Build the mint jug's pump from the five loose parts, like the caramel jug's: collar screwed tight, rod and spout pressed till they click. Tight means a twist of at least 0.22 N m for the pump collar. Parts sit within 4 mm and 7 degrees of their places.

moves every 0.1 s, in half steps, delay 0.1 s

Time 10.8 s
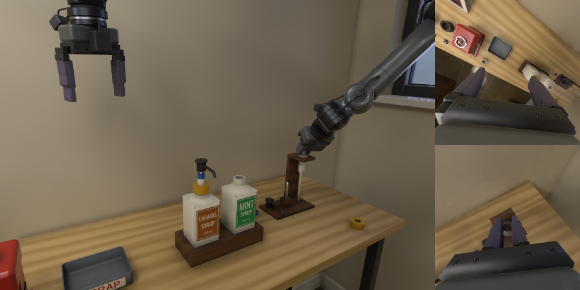C516 R576569484487569571598500518017e642462431 L439514391500600504563497578094e404409334

hold
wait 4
R500480500
R500458500
R500446500
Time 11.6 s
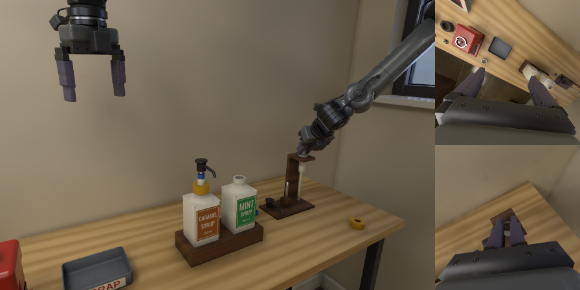C516 R576567483487569571598500518016e642461431 L439514391500600504563497578094e404409334

R500440500
R500436500
R500434500
R500422500
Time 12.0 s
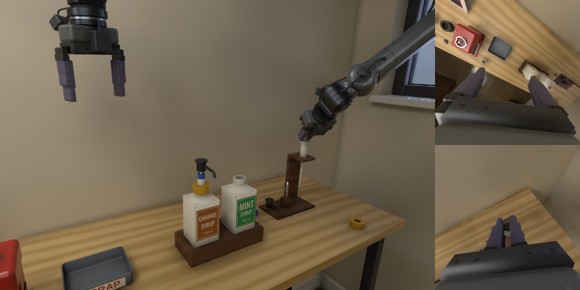C516 R576554483487569571598500518016e649455430 L439514391500600504563497578094e404409334

R500408502e533458490
R500396502e531454490
R496394500
R487400489500496500500
